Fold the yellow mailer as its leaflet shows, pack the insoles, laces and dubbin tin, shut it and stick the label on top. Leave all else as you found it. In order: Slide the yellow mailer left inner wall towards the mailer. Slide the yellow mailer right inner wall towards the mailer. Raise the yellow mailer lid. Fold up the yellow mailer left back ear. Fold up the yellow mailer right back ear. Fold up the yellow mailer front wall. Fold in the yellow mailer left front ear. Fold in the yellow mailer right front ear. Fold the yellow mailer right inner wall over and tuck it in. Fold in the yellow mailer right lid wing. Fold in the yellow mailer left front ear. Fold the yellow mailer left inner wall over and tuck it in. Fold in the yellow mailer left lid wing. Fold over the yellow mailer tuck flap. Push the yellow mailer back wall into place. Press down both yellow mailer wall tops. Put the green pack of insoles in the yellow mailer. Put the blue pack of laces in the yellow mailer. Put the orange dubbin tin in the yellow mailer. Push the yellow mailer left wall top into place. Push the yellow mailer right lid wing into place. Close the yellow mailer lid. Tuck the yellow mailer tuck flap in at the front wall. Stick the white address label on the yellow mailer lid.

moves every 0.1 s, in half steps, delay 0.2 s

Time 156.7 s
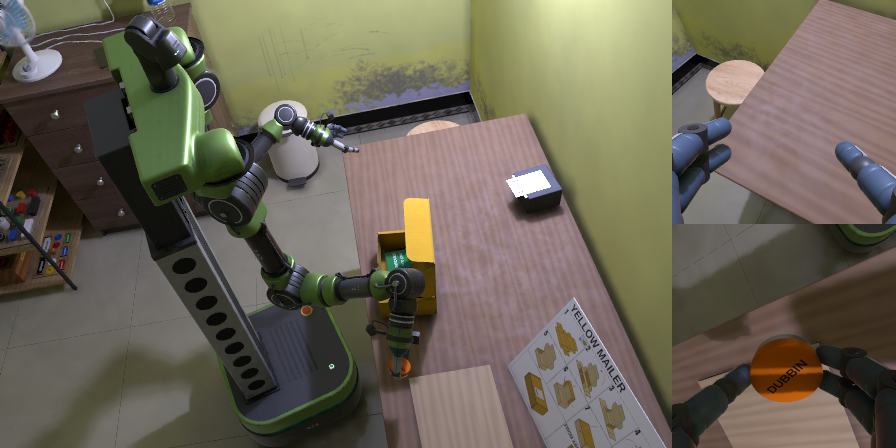C550 R480857435482594470503530595048t500468645i512533647m488532646e409839480 L453859633568566533545499411084t500551646i512450647m488450647e348837568

R472458662473430513500
R466464661482428505500
R461468659494426501500
R458478659505426497500
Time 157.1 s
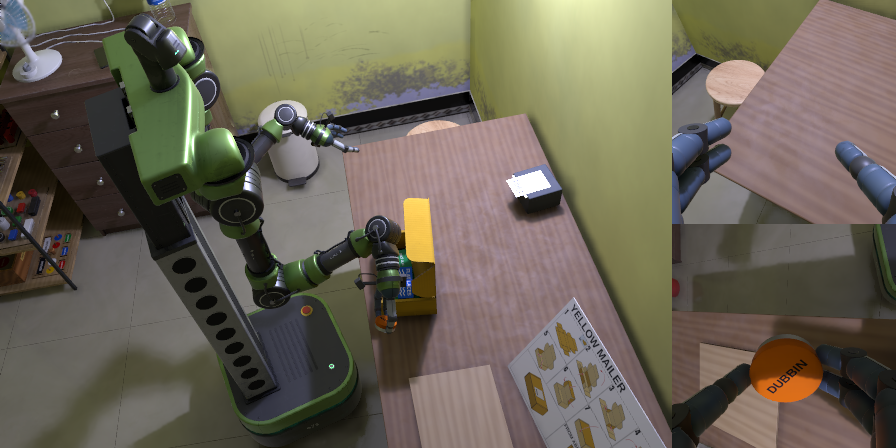C550 R476850460489585449466545583048t500468645i512533647m488532646e397839478 L453859633568566533545499411084t500551646i512450647m488450647e348837568

R456488660518426495500
R462504658533434493500
R470518656546446493500
R486534655560466492500
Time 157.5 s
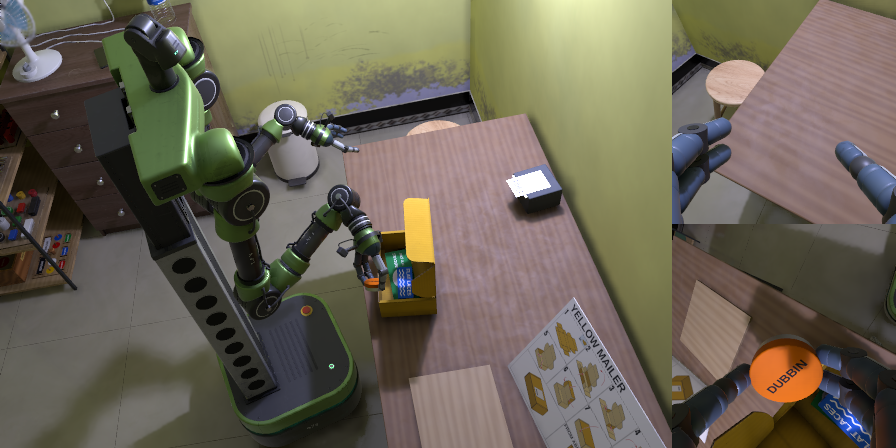C550 R469846487514586451435545561048t500468645i512533647m488532646e393838469 L452859633568566533545498411084t500551646i512450647m488450647e348837568

R501544653570486493500
R525552644573506496500
R547556625571518499500
R572566584552518507500
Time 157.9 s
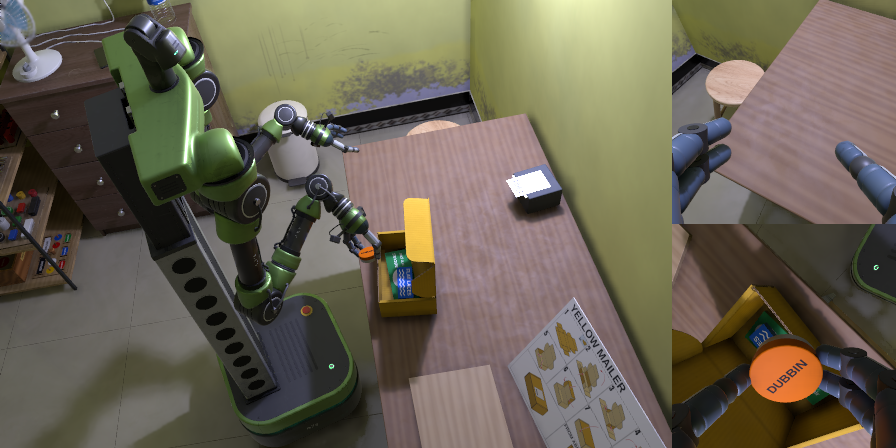C550 R468852515525596486425528560048t500468645i512533647m488532646e396838469 L452859633568566533545498411084t500551646i512450647m488450647e348837568

R589578540529512516500
R593588510513506520500
R587592500504502519500
R561592498502500512500
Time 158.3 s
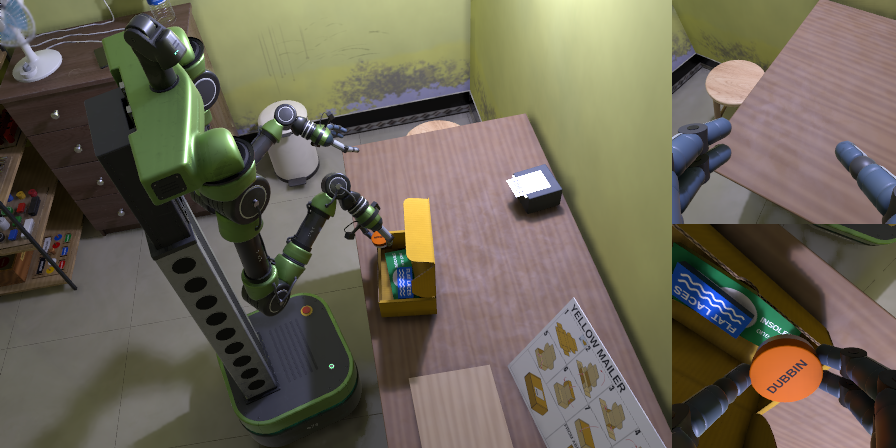C550 R480864529519598511430506572048t500468645i512533647m488532646e401839478 L452859633568566533545498411084t500551646i512450647m488450647e348837568

R533588498
R511574499
R501554497
R499530498
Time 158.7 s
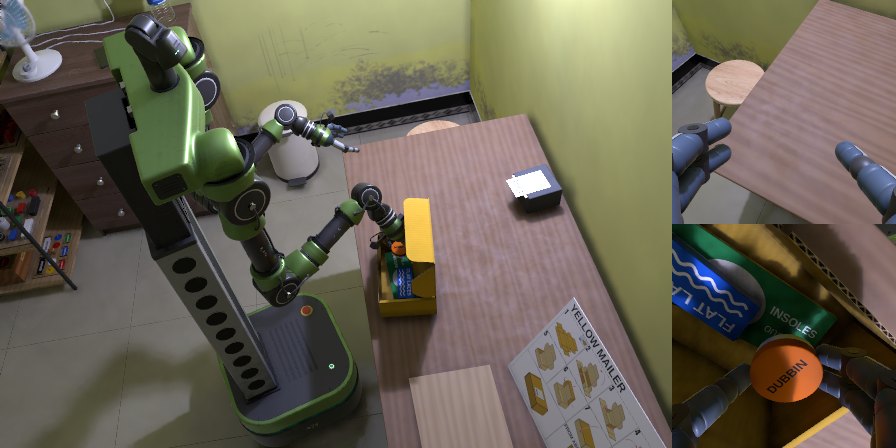C550 R490882529512599512430500572048t500468645i512533647m488532646e405839481 L453859633568566533545498411084t500551646i512450647m488450647e348837568

hold
hold
hold
hold
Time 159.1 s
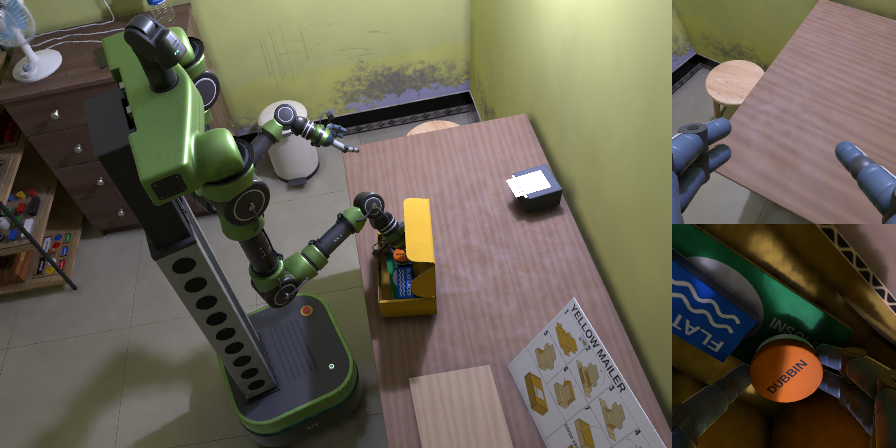C550 R490886529512599512430500572048t500468645i512533647m488532646e404839481 L453859633568566533545498411084t500551646i512450647m488450647e348837568

hold
hold
R499500498
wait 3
R499500498t500511498i500490498m500490498
Rt500504500i500497500m500497500
Rt500499500i500501500m500501500
R497494499t500498500i500502500m500502500
R496470500t500497500i500503500m500503500
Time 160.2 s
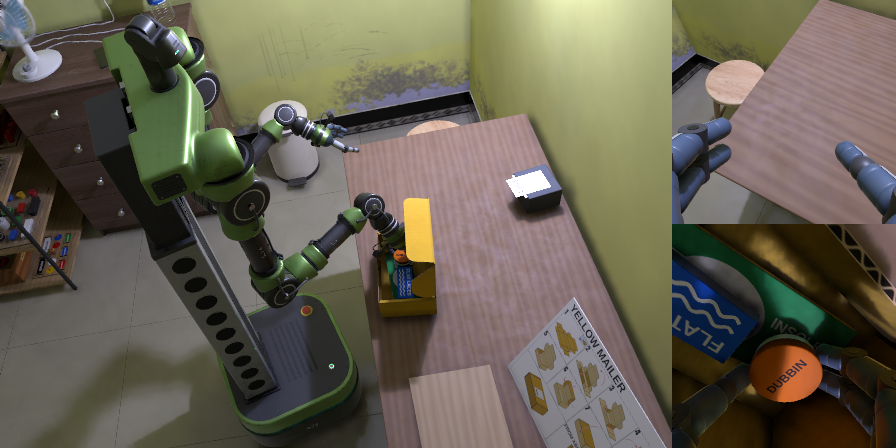C550 R490886529512598512430500572050t500467645i512534647m488533647e404839481 L452859633568566533545498411084t500551646i512450647m488450647e348837568

R493440499t500496500i500504500m500504500
R477412499500500496500t500492500i500507500m500507500
R456398499500500491500
R425394501500500484500
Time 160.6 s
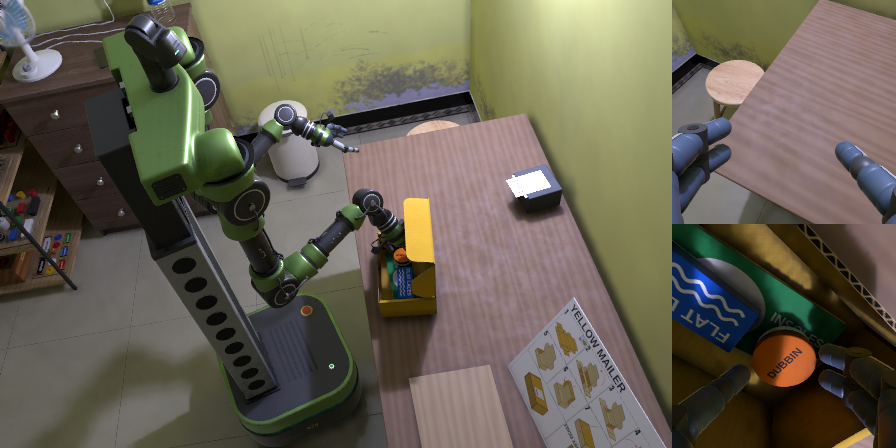C550 R488875529514598512430501572062t500460645i512539647m488539647e404839481 L453859633568566533545498411084t500551646i512450647m488450647e348837568

R407396506503502480500m500502500
R419416531522514481500
R452436561544528485500
R486456590563540494500
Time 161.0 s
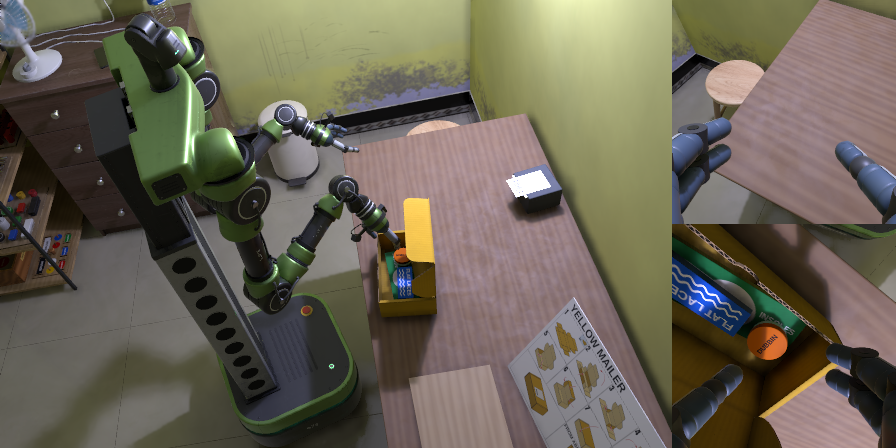C550 R475859532526595517434504575067t500458645i512542647m488541647e398839474 L452859633568565533545498411084t500551646i512450647m488450647e348837568

R506466609573544500500
R514468616577548507500
R513470618579550513500
R512468619578552521500
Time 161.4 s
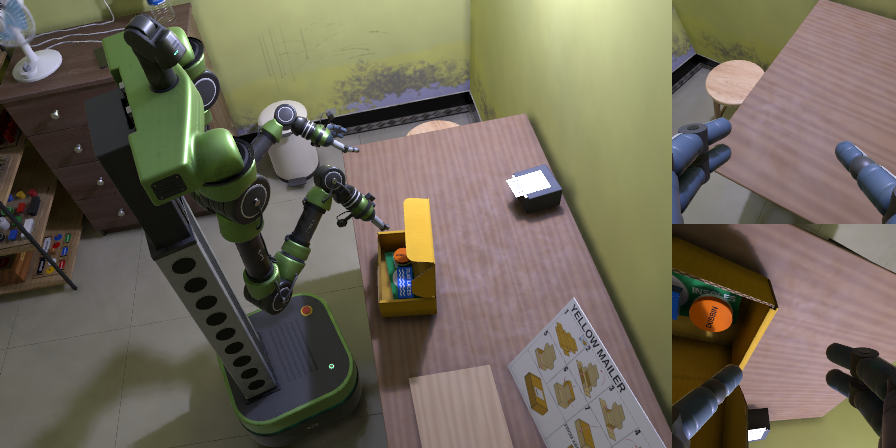C550 R475853549534583544453475584067t500458645i512542647m488541647e401839477 L453859633568566533545498411084t500551646i512450647m488450647e348837568

R508468621575552527500
R505470623571552533500
R504472626568552540500
R504472626562554546500
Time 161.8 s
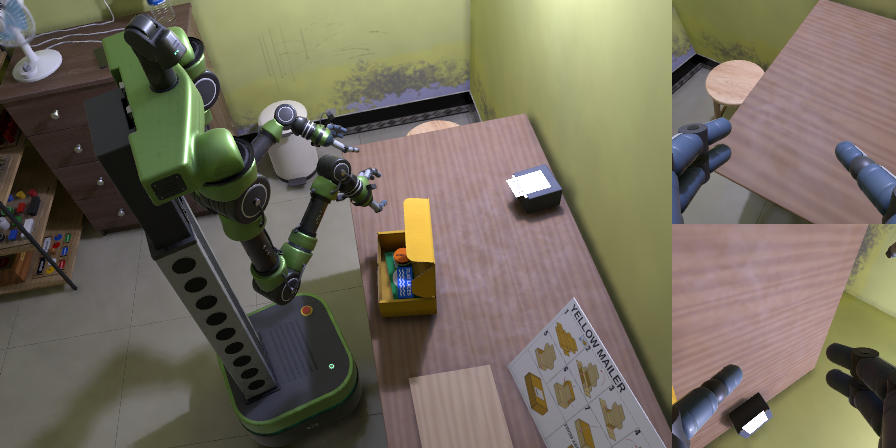C550 R477847573542561567491430570067t500457645i512542647m488541647e407839484 L452859633568566533545498411084t500551646i512450647m488450647e348837568

R504472626558556550500
R505468623551558554500
R505462621546558557500
R509456614542558559500
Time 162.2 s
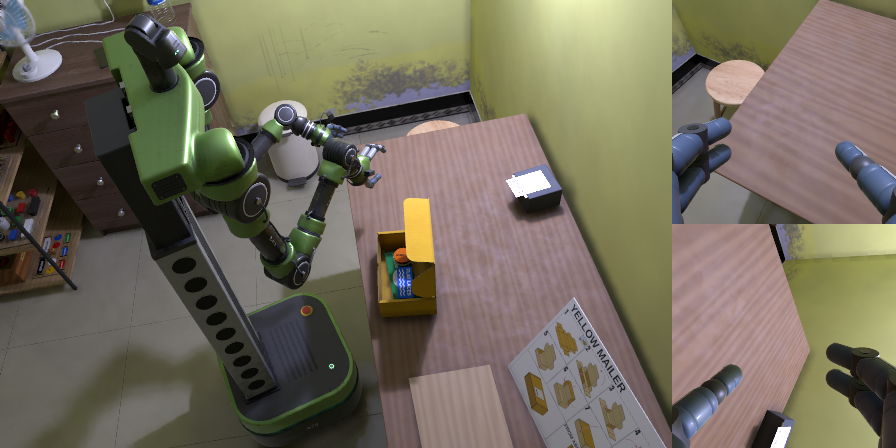C550 R479841595550552570534414539067t500457645i512542647m488541647e414837497 L452859633568566533545498411084t500551646i512450647m488450647e348837568

R510452609537560562500 L501500497499500503500
R509448603533560564500 L514508483495494516500
R508444596530560566500 L524514466494484531500
R507446586525554566500 L526520433496468534500
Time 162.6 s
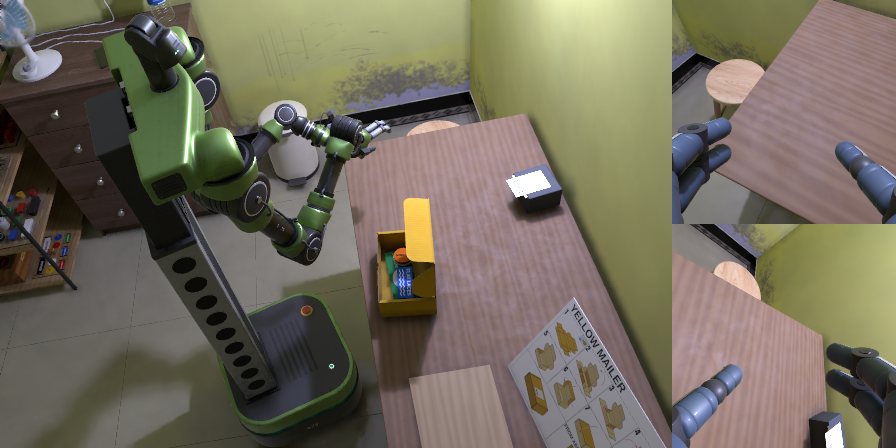C550 R481833614554557562571430502067t500457645i512542647m488541647e423831513 L454861632564570533547500412084t500551646i512450647m488450647e349837569

R504448578523550565500 L518520405504454528500
R502450570520546564500 L486526389513450511500
R499450567516544566500 L449536391523458492500
R498452563516540566500 L418542406527474478500
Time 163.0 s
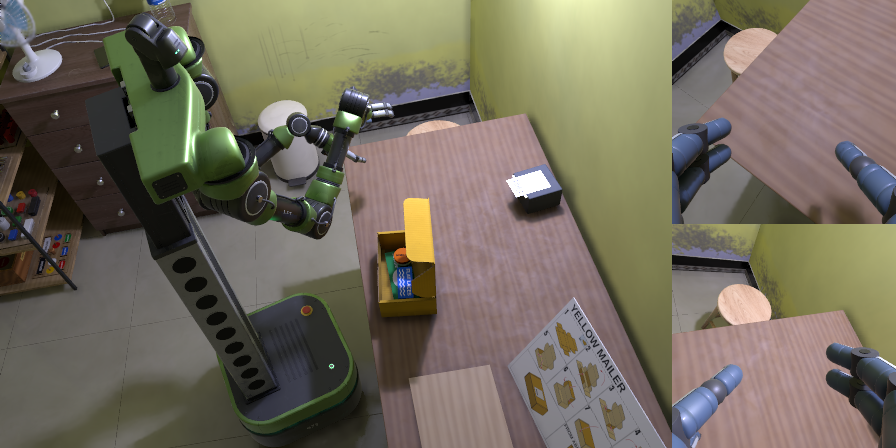C550 R482826627549568555587459473067t500457645i512542647m488541647e431823526 L456865620543577547565509424084t500551646i512450647m488450647e342837575

R499456556514536563500 L405540425526490472500
R500462548513532559500 L406534442520500470500
R500466541511528556500 L412524453512502473500
R502468536510524551500 L420512462500502475500
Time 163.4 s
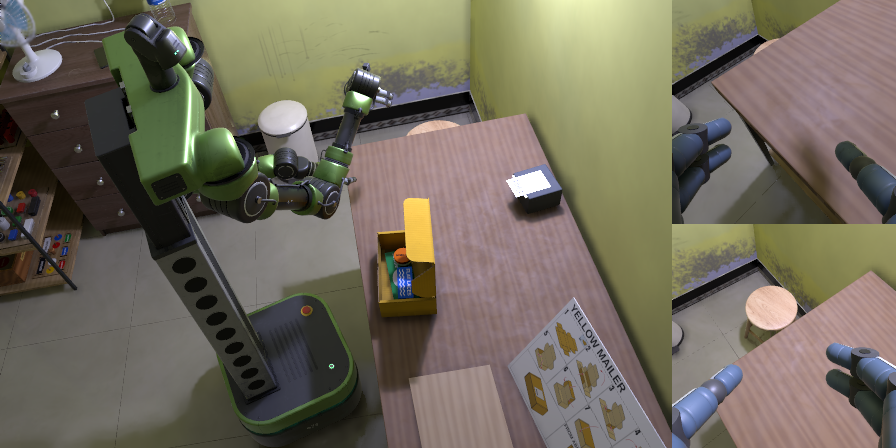C550 R481819637532580551587497450067t500457645i512542647m488541647e438814535 L441871606546563562575510434084t500551646i512450647m488450647e316827583

R501474527509520541500 L437502473494500481500
R501484513506512524500 L460500486
L483498494497500495500
hold
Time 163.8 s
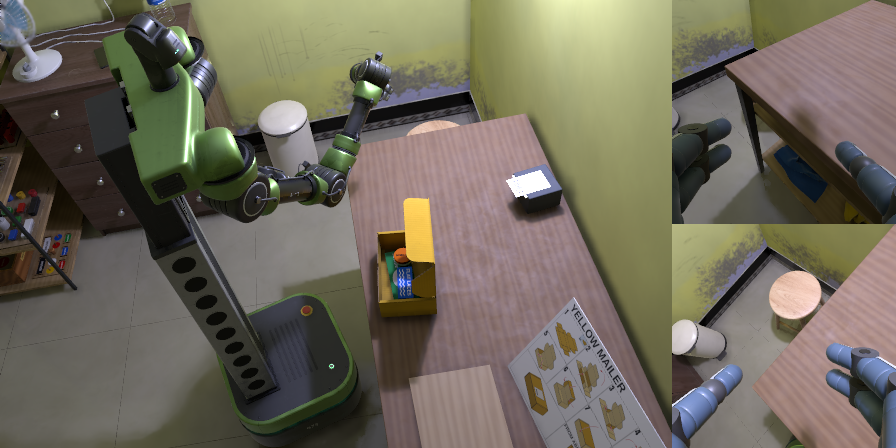C550 R481814643517584552577522440067t500457645i512542647m488541647e442809538 L429873601554558561575500434084t500551646i512450647m488450647e304819594

hold
R499498498
R499498498 B500500498
L499500498 B499499491
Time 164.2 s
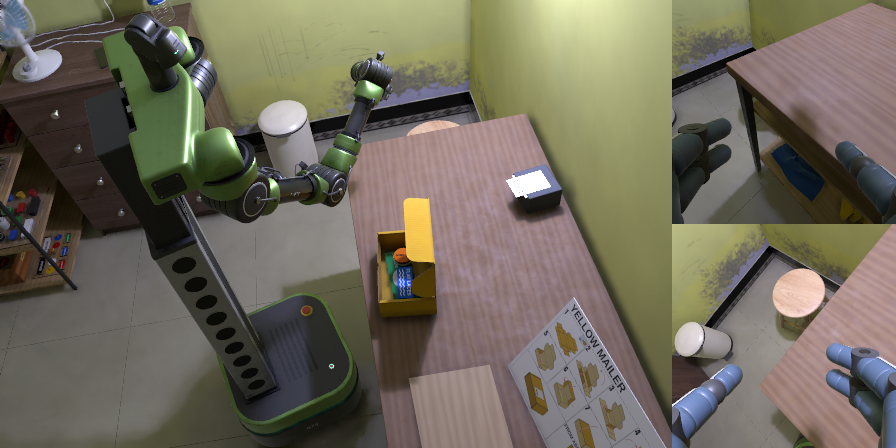C550 R481814643517584552577522440067t500457645i512542647m488541647e442809538 L429873601554558561575500434084t500551646i512450647m488450647e304818594

B498497479
B496496467
R499496494501500502500 B495495456
B494494446
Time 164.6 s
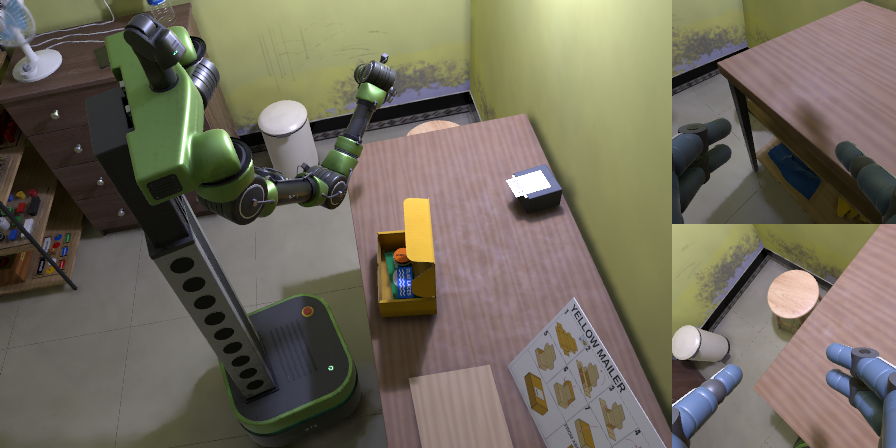C550 R488814633521584551572522435067t500457645i512542647m488541647e442809533 L434873595559558557570500428084t500551646i512450647m488450647e307818596

R498498497 B493492437
B492492430
B492491425
B491491421
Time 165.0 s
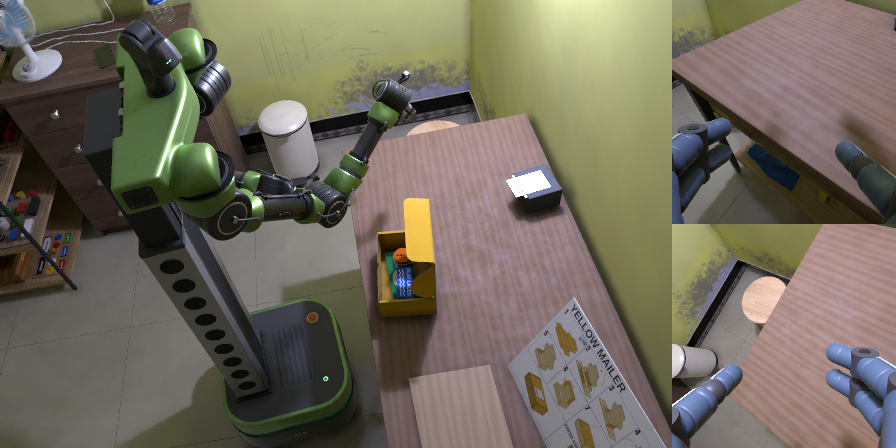C550 R505814604529584546559522422067t500457645i512542647m488541647e441809515 L444873577568558545555500417084t500551646i512450647m488450647e319818601

B491491419
B491491419
B491491421
B491491424
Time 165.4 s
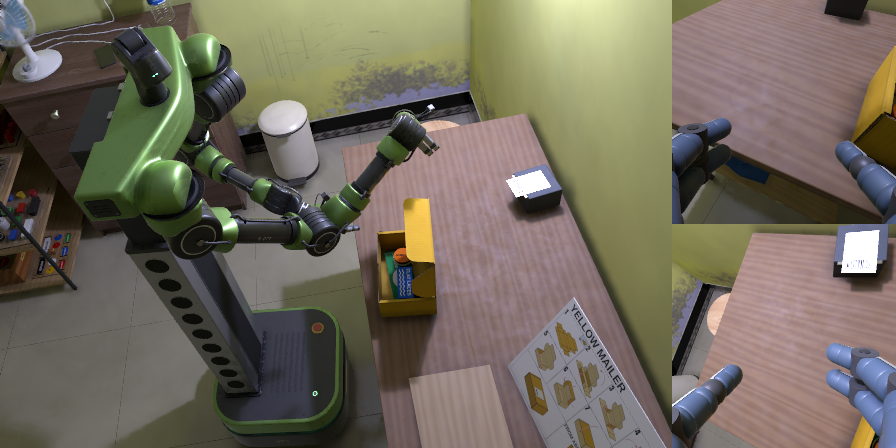C550 R517814564539584538539523411067t500457645i512542647m488541647e435809493 L452873552577558528534500406084t500551646i512450647m488450647e336818605

B492492430
B493493437
B494494446
R498498501 B495495456
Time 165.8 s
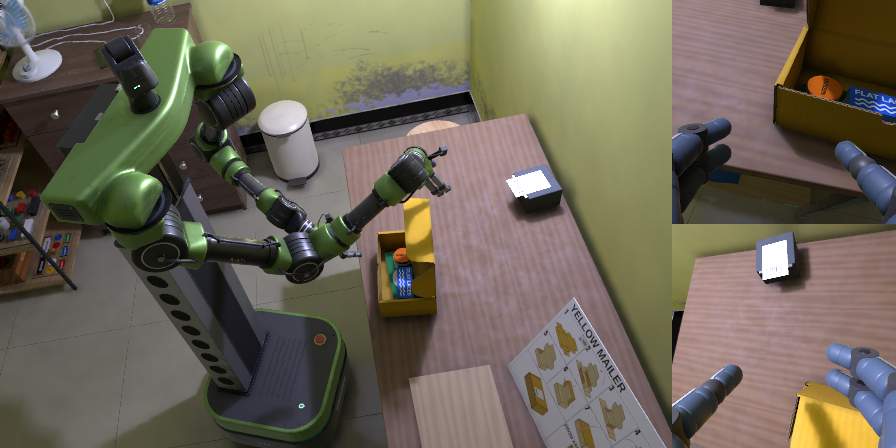C550 R520814532545584531523523405067t500457645i512542647m488541647e425809475 L454873532581558514517500401084t500551646i512450647m488450647e351818604

B497496467
B498497478
B499499490
hold
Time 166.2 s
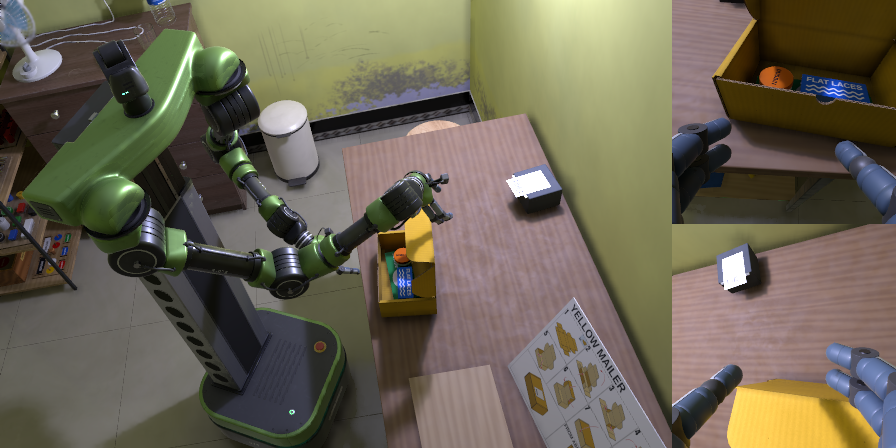C550 R519814514548584526513523403067t500457645i512542647m488541647e419809466 L453873520582558505507500400084t500551646i512450647m488450647e359818603

hold
hold
hold
hold
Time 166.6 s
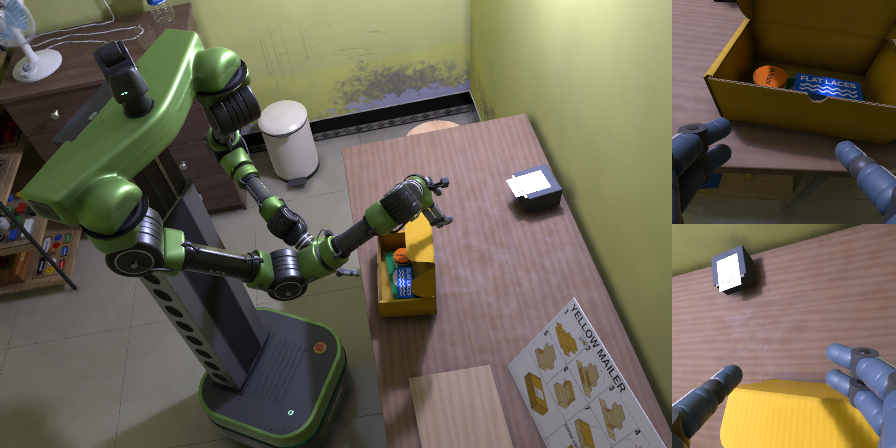C550 R520814514548584526512522403067t500457645i512542647m488541647e418809466 L453873520582558505506500400084t500551646i512450647m488450647e359818603

R489504472496502493500t500501500 L509488504499492503500t500497500i500503500m500503500
R478508444490502483500t500504500i500497500m500497500 L524476510498484505500t500489500i500511500m500511500
R456504408483504470500t500501500i500499500m500499500 L547462515501476511500t500489500i500512500m500512500
R433496388485502460500i500499500 L566450511508476514500t500489500i500512500m500512500
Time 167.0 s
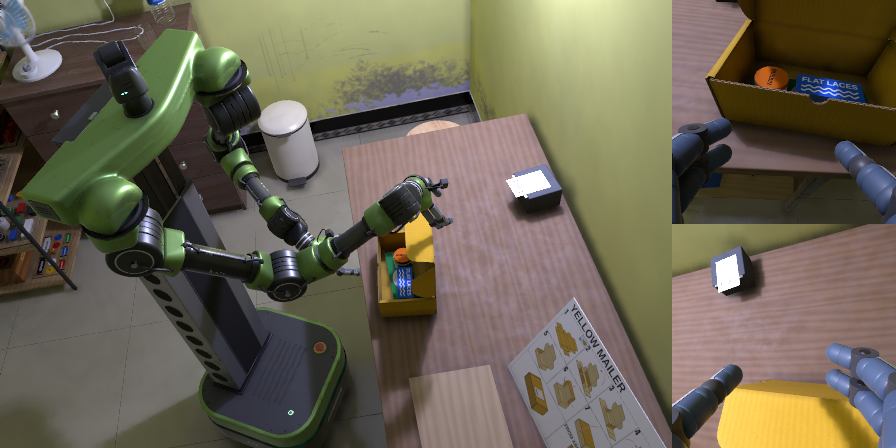C550 R518815510552582523512520403066t500459645i512542647m488541647e416812465 L455872521580559508510499401077t500547646i512453647m488453647e358819601

R406498392497498454500 L584446506517482518500t500488500i500512500m500512500
R386512406509490451500 L593446498523494524500t500489500i500511500m500512500
R384544416513490454500 L601454501521510534500t500492498i500506499m500506499
R394576417509494458500 L599462509515524544500t500497500i500503500m500503500
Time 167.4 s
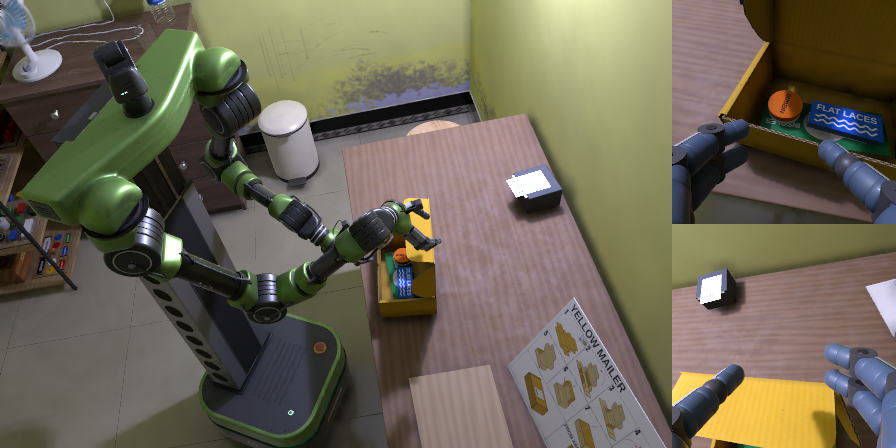C550 R502816490573564523519513403065t500459645i512541647m488540647e397827456 L470862523571567523521511403045t500531646i512469647m488469647e358828584

R412606421504498461500 L578478537498528549500t500494499i500505499m500505499
R427624431497498463500 L552492560483524551500t500486497i500511498m500511498
R450638452493494463500 L525510569480512538500t500497500i500503500m500503500
R473644472491490464500 L509524557486502524500t500504501i500498501m500498501
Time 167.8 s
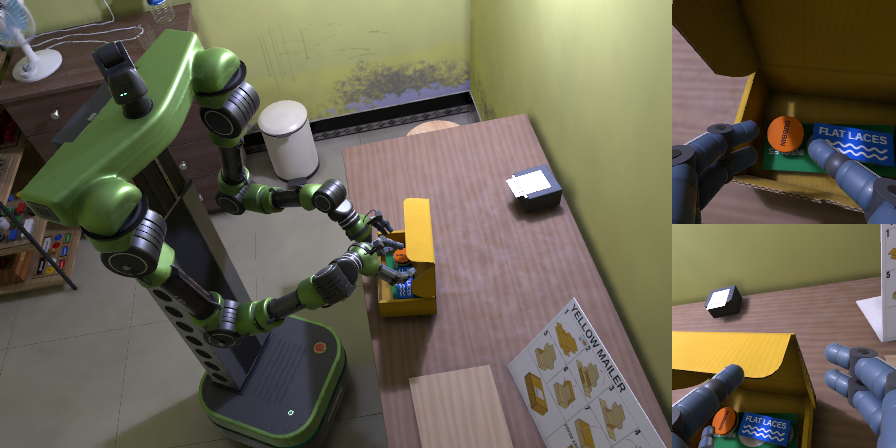C550 R488833477585545526524510404065t500459645i512541647m488540647e366838451 L483860529552585512503512401027t500521644i512477645m488477645e372837560

R495626491491488471500 L498536533
R508596502493490479500 L497540515
R510554506496494489500 L497528504
R505524504
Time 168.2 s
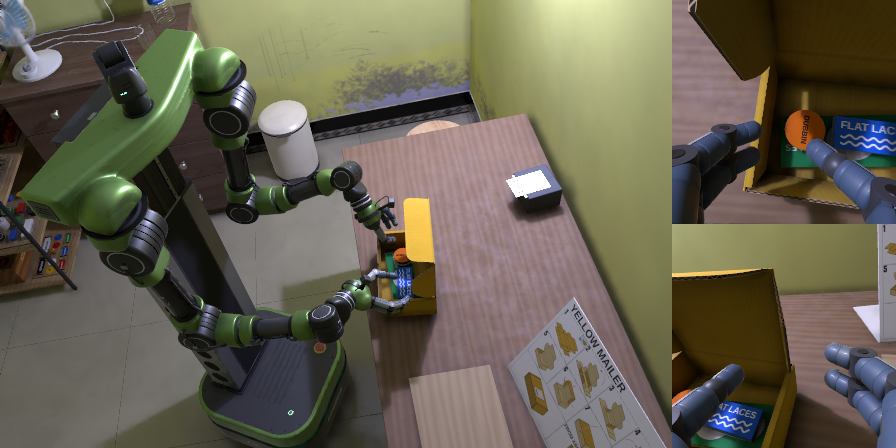C550 R487853475590532530531502405065t500459645i512541647m488540647e357839452 L484865535546589508502508400037t500528645i512473647m488473647e375838556

L497502499
hold
hold
hold
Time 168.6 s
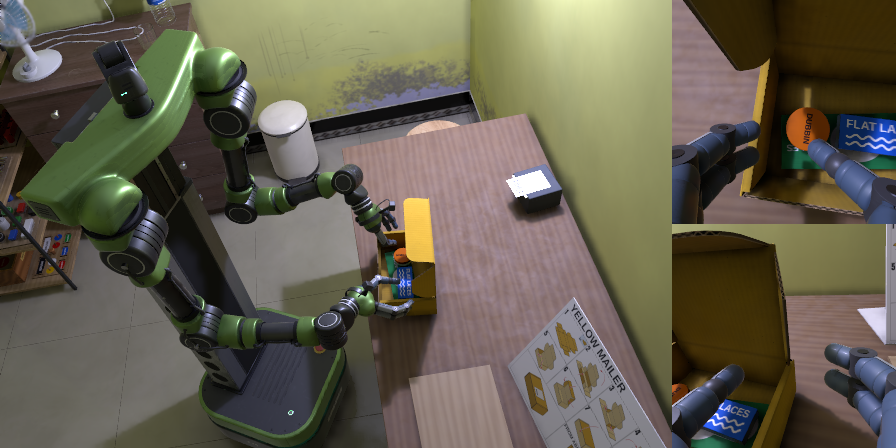C550 R488856475590531530532500405065t500459645i512541647m488540647e357839451 L484867535545589508502508400038t500528645i512473647m488473647e375837556

hold
hold
L499498498
hold
hold
L498498501
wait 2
